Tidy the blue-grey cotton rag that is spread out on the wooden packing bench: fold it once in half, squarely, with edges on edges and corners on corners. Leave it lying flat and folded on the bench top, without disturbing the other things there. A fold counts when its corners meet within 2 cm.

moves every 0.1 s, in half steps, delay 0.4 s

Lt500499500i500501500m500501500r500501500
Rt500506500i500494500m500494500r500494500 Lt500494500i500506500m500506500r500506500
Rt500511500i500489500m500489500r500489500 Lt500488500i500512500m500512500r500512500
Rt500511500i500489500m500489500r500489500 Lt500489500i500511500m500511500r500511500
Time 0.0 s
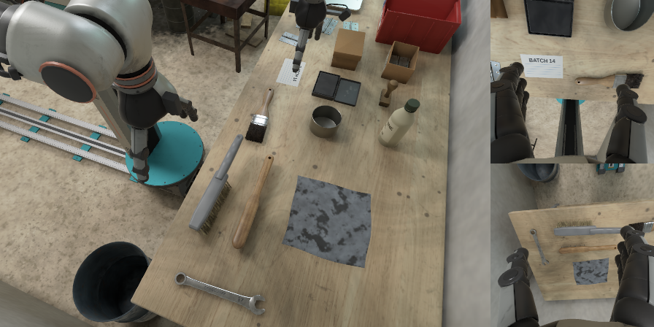C559 R467608326500600500536500593126t500425645i523574647m500574647r477574647e386529330 L544635424500600500465500406126t500575645i523426647m500426647r477426647e507548495

Rt500509499i500490499m500490499r500490499 Lt500490500i500511500m500511500r500511500
Rt500507499i500489499m500489499r500489499 Lt500493500i500511500m500511500r500511500
Rt500506500i500489500m500489500r500489500 Lt500494500i500511500m500511500r500511500
Rt500506500i500488500m500488500r500488500 Lt500494500i500511500m500511500r500511500
Rt500507500i500487500m500487500r500487500 Lt500493500i500511500m500511500r500511500
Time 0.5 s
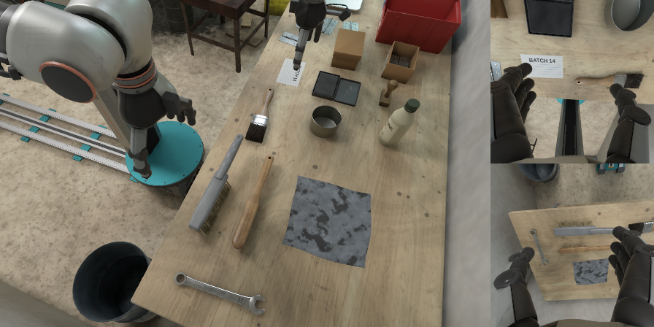C559 R467608326500600500536500593107t500436645i523561647m500561647r477561647e386529330 L544635424500600500465500406106t500563645i523439647m500439647r477439647e507548495

Rt500508500i500488500m500488500r500488500 Lt500492500i500511500m500511500r500511500
Rt500509500i500488500m500488500r500488500 Lt500491499i500511500m500511500r500511500
Rt500510499i500489500m500489500r500489500 Lt500490499i500512500m500512500r500512500
Rt500510500i500495500m500495500r500495500 Lt500490500i500505500m500505500r500505500
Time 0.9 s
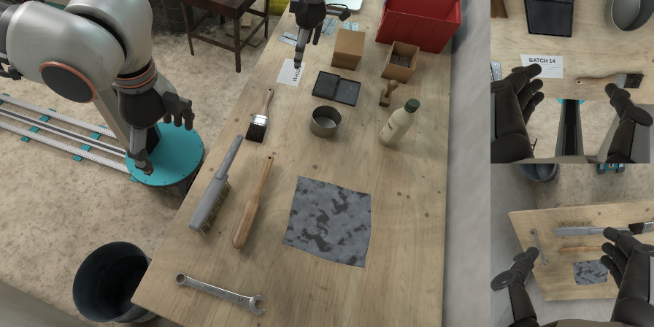C559 R467608326500600500536500593087t500443645i523547647m500547647r477547647e386529330 L544635424500600500465500406086t500557646i523453647m500453647r477453647e507548495

Rt500511500i500496500m500496500r500496500 Lt500490500i500505500m500505500r500505500
Rt500511500 Lt500490500i500503500m500503500r500503500
Rt500511500i500498500m500498500r500498500 Lt500489500
Rt500506499i500495499m500495499r500495499 Lt500494499i500505499m500505499r500505499
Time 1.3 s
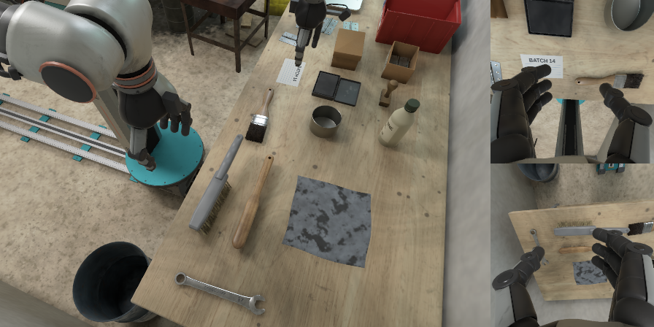C559 R467608326500600500536500593065t500453645i523534647m500534647r477534647e386529330 L544635424500600500465500406064t500547645i523465647m500465647r477465647e507548495

Rt500502500i500499500m500499500r500499500 Lt500499500i500501500m500501500r500501500
Rt500503500i500499500m500499500r500499500 Lt500498500i500501500m500501500r500501500
Rt500512498i500496500m500496500r500496500 Lt500498500i500499500m500499500r500499500
Rt500502500i500501500m500501500r500501500
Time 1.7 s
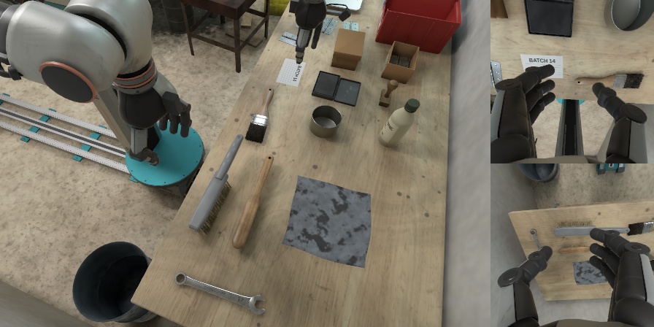C559 R467608326500600500536500593051t500464645i523532646m500532646r477532646e386529330 L544635424500600500465500406051t500536645i523468647m500468647r477468647e507548495

Lt500498500
hold
hold
B504500494
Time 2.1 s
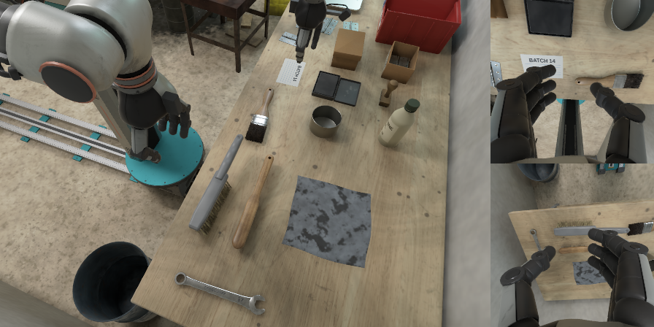C559 R467608326500600500536500593042t500470644i523529646m500529646r477529646e386529330 L544635424500600500465500406049t500535645i523469647m500469647r477469647e507548495

B513500479
B525500462
B534501449
B537502444
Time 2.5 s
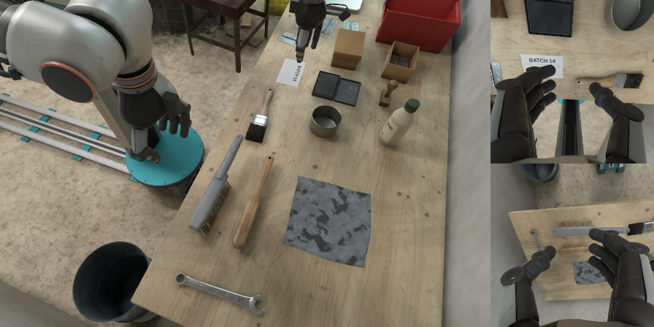C559 R466608326500600500536500593048t500467645i523532646m500532646r477532646e386529330 L545635423500600500464500407048t500534645i523468647m500468647r477468647e508548495

B533503449
B523504462
B508502480
hold
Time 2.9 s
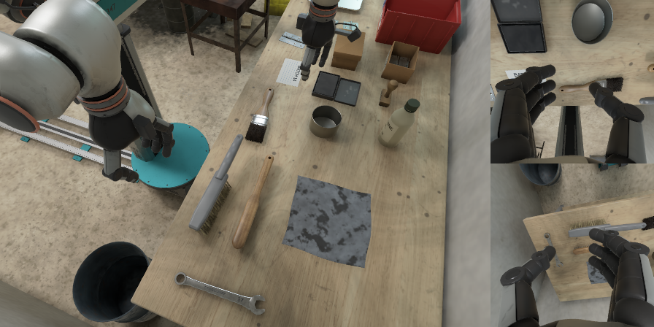C559 R457608311500600500549500587048t500467645i523532646m500532646r477532646e378529327 L548636396500600500451500413048t500534645i523468647m500468647r477468647e522548473

hold
hold
hold
hold
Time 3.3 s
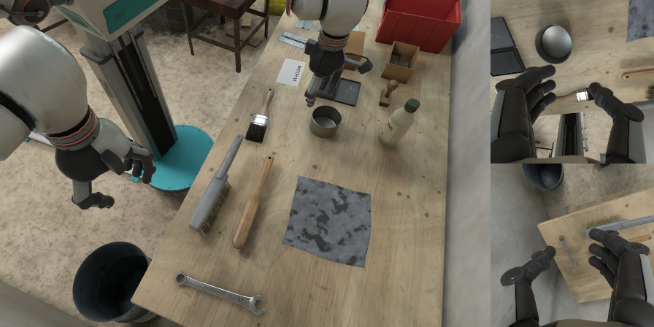C559 R451608305500600500556500583048t500467645i523532646m500532646r477532646e373529327 L548636384500600500445500416048t500534645i523468647m500468647r477468647e527548462

hold
hold
hold
hold
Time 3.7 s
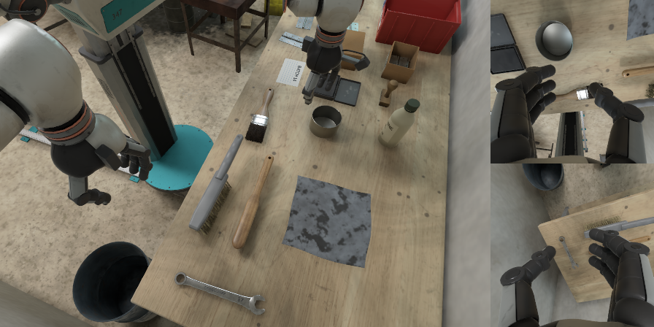C559 R451608305500600500555500583048t500467645i523532646m500532646r477532646e373529327 L548636384500600500445500416048t500534645i523468647m500468647r477468647e527548462

hold
hold
L501500496496504499500
L502500492492510498500
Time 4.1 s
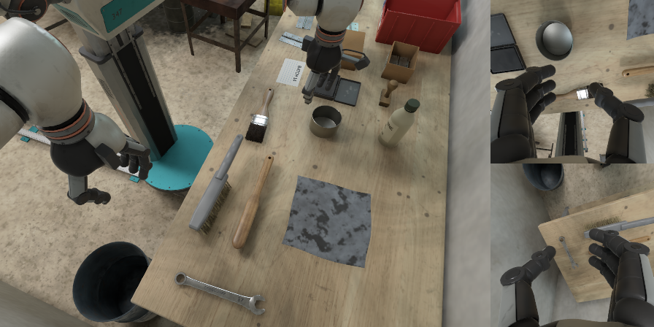C559 R451608306500600500555500583048t500467645i523532646m500532646r477532646e373529327 L548635384500600500445500416048t500534645i523468647m500468647r477468647e527548462

L506500487488518499500
L509500482484524497500e511502514
L511500476481530494500e510500515
L510496472475538493500e514500523
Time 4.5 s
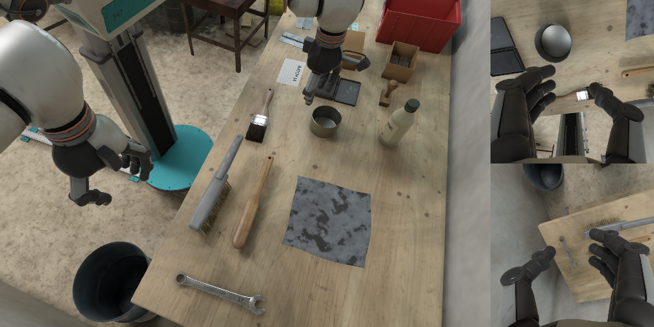C559 R451608306500600500555500583048t500467645i523532646m500532646r477532646e373529327 L548636383501600497442498418048t500534645i523468647m500468647r477468647e528548463

L510492467469544491500e519500528
L506486464467550486500e520502533
L506480460461556482500e521504535
L500472456456560479500e524506540
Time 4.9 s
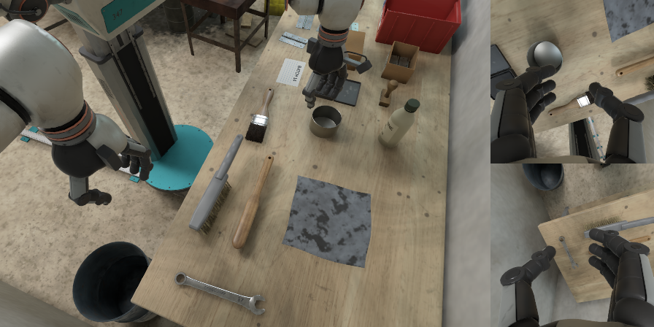C559 R451608306500600500555500583048t500467645i523532646m500532646r477532646e373529327 L551635378502598483425490435048t500534645i523468647m500468647r477468647e530548466

L494460457452564471500e524504545
L485448458447568466500e525506549
L478434462441570460500e526510553
L471424464437570452500e525514551
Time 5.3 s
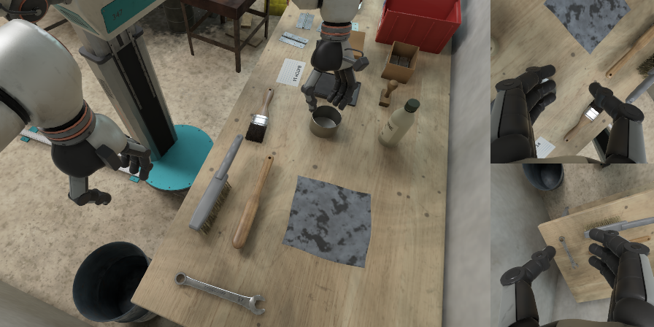C559 R451608306500600500555500583048t500467645i523532646m500532646r477532646e373529327 L552631368502590456404489474048t500534645i523468647m500468647r477468647e534549474

L468428468437562452500e523524542
L471454471447544466500e520536523
L475494472465526484500e516544501
L471526471482518497500e508546481
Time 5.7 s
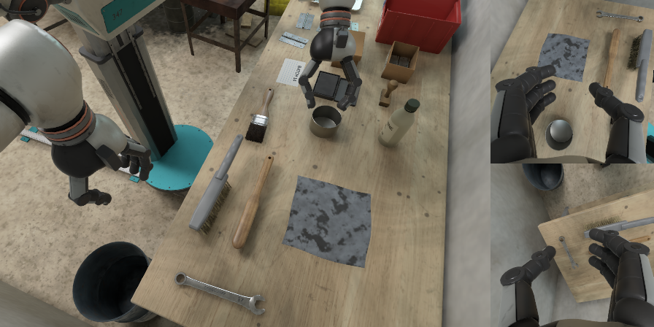C559 R451608306500600500555500583048t500467645i523532646m500532646r477532646e373529327 L547616359494565424405520525048t500534645i523468647m500468647r477468647e539551484

L461546476493516504500e505552474
L448560487498520506500e505554476
L438570497502522507500e503554476
L427574506505528504500e500552477
